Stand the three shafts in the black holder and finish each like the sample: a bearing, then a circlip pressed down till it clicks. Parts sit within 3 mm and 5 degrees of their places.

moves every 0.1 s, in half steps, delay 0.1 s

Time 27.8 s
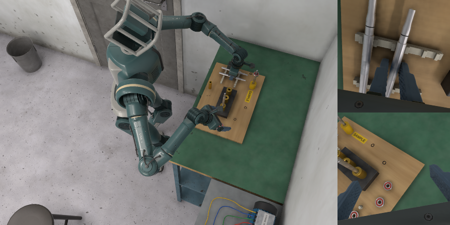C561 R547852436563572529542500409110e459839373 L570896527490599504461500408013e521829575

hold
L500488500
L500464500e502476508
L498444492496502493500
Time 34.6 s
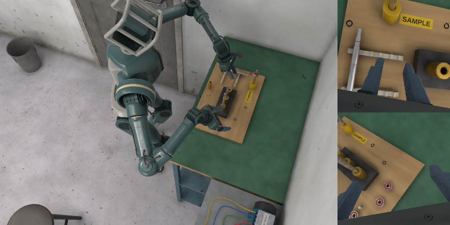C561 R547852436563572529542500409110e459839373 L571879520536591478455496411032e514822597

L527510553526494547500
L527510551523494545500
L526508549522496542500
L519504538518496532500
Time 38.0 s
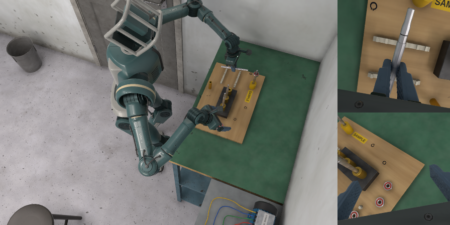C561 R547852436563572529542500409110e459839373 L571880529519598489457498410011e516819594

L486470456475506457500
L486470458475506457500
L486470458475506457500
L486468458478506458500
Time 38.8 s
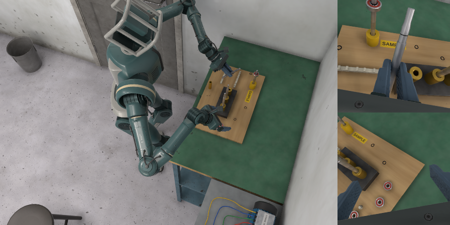C561 R547852436563572529542500409110e460839373 L565867511568558456448496415011e506828607

L483464461477506455500
L483464461477504457500
L486470465479504462500
L497482468486504473500
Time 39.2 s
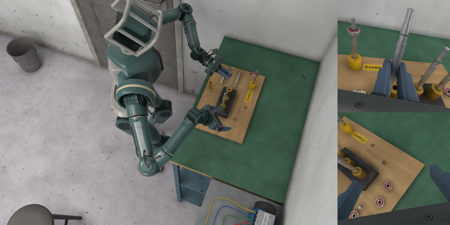C561 R547852436563572529542500409110e460839373 L561859502580526446444498417011e502842606

L515500471493502483500
L521514478496500493500
L517520487
L509518495
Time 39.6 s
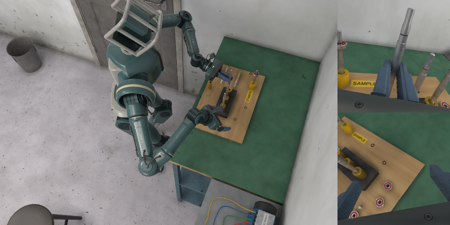C561 R547852436563572529542500409110e460839373 L563859496581511443442500418011e502850600

L503516497
L500512500
hold
hold
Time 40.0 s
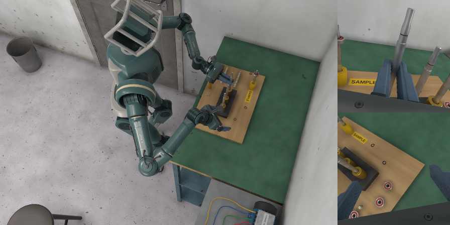C561 R547852436563572529542500409110e460839373 L564862495581510443442500418011e501852599

hold
L500512500
L500526500
L500532500
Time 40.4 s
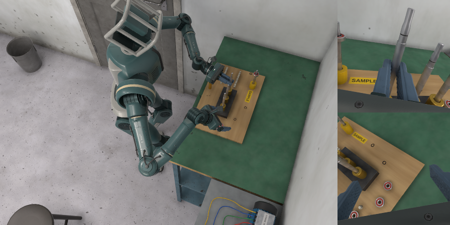C561 R547852436563572529542500409110e460839373 L564864495581511443443500418011e501853599

L500530500
L500528500
L498526501
L498516501
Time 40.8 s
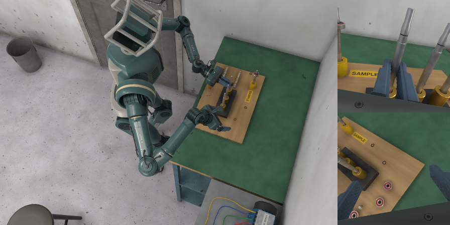C561 R547852436563572529542500409110e460839373 L564871495581510443443500418011e498856598

hold
hold
L500500500500500500500
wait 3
L500500500500500500528
hold
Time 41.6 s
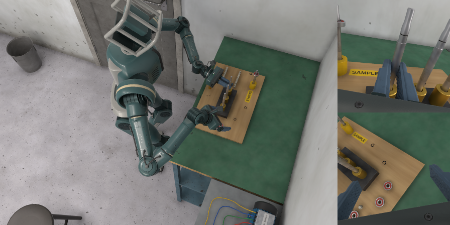C561 R547852436563572529542500409110e460839373 L564871495582510443443500418011e498857598

hold
hold
hold
hold
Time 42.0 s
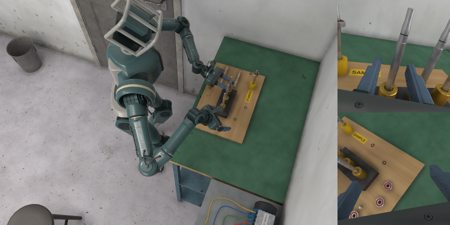C561 R547852436563572529542500409110e460839373 L564871495582510443443500418039e498857598

hold
L486498510
L467496522
L455494523503502503500
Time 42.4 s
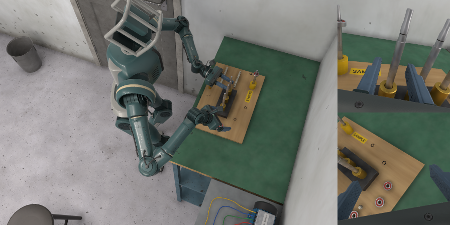C561 R547852436563572529542500409110e460839373 L562871497581510443443500418039e497857599

L448494513506502507500
L442502487510504512500
L435510460516506518500
L427514442519508524500
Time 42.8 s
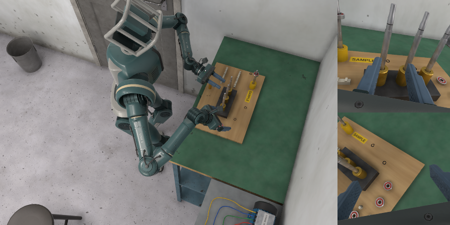C561 R547852436563572529542500409110e460839373 L550871497579518442441500419039e495855604

L419518434523510529500
L416518432525510528500
L415516435525510528500
L417516436523508529500
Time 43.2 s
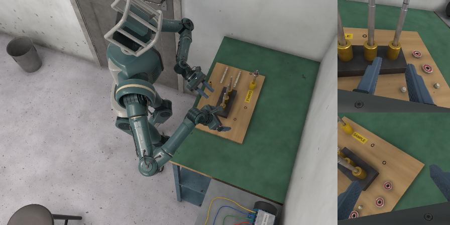C561 R547852436563572529542500409110e460839373 L532874483569543442435501424039e504855591

L423516441522508527500
L443526452516506520500
L467538464510504514500
L489544476507502509500
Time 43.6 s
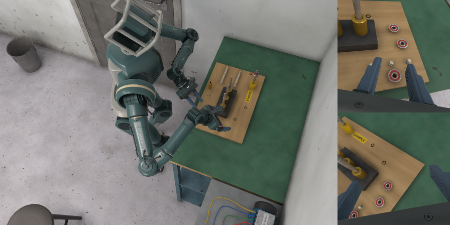C561 R547852436563572529542500409110e460839373 L518879472557562446431500428039e510857573

L503540487
L507526494
hold
hold
